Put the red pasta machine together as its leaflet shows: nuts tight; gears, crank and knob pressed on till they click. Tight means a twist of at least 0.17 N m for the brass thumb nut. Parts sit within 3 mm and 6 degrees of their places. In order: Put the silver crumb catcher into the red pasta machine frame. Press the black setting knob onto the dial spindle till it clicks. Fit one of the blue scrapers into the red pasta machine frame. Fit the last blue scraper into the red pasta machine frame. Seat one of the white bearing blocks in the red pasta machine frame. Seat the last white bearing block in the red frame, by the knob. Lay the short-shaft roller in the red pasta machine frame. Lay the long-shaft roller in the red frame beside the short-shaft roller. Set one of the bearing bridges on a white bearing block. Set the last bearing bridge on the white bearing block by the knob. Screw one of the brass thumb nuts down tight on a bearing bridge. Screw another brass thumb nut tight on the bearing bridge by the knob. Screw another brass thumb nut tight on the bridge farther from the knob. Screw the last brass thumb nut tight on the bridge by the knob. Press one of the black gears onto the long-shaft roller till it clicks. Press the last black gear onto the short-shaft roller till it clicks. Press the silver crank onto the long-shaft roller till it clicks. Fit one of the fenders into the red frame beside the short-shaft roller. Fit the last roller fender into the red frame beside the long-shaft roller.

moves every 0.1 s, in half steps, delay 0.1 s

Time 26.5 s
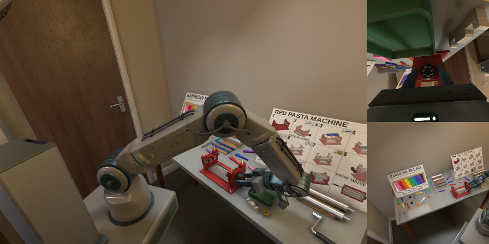C523 R547641400449550570420500440052e521545353

hold
hold
hold
hold
R505494491
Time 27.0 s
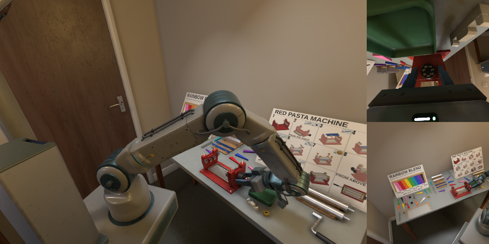C523 R547641401449550570420501440052e521544353

R512488483
R518482474
R520478473
R513468481
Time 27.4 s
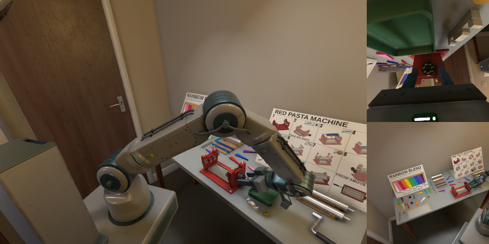C523 R549639398448550570420501440052e520544352

R505452496499500498500
R497424517496500495500e466440523
R494402538489498492468
R489412574480496485500
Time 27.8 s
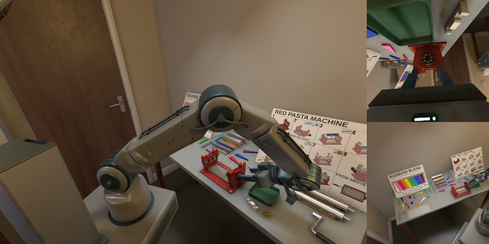C523 R551629397449551569420501440052e517538353

R484442605471496481500
R479474627466496474500
R479494634464496471500
R479510634462494472500
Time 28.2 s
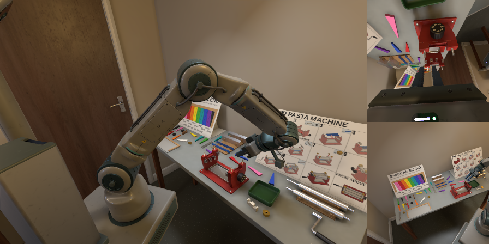C523 R548616412454566559421500439020e505522368

R482520635462494472500
R481528633464496471500
R480534631466496470500
R481542628466496470500
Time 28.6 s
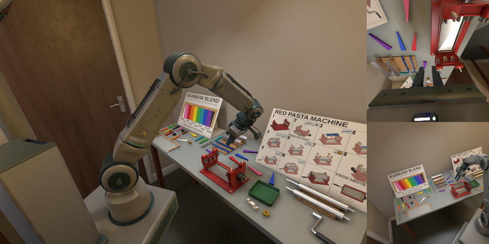C523 R543620443470589535424500435020e497518388

R485550627466496470500
R485560622467496472500
R485570609470496474500
R490572582477498480500
